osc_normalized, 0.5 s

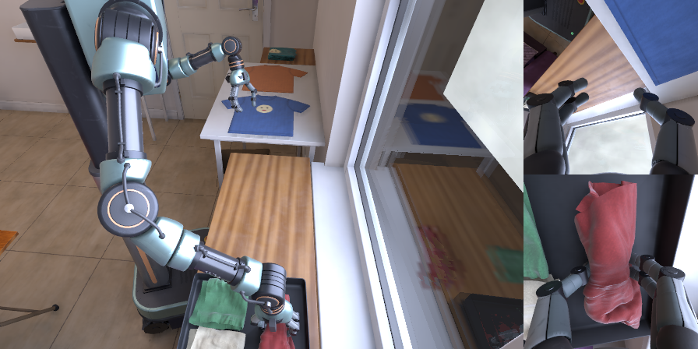R 299 -585 30, 11 0 -99, 94 -31 11, 44, tips 0 -31 146, 12 30 147, -12 30 147. L 388 216 242, 14 -37 -92, 87 49 -7, 65, tips 0 42 145, 12 -40 146, -12 -40 146. Base. Camera 176 -884 846, 19 73 -66, 97 -24 1

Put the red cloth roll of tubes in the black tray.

[-0.008, 0.002, -0.014, 0.045, 0.140, -0.002, 0.53, 0.000, 0.000, 0.000, 0.000, 0.000, 0.000, 0.000, 0.000, 0.000, 0.000, 0.000, 0.000, 0.000, 0.000, 0.000, -0.03, 0.000, 0.000, 0.000, 0.000, 0.000, 0.000, 0.000, 0.000, 0.000, 0.000, 0.000, 0.000]
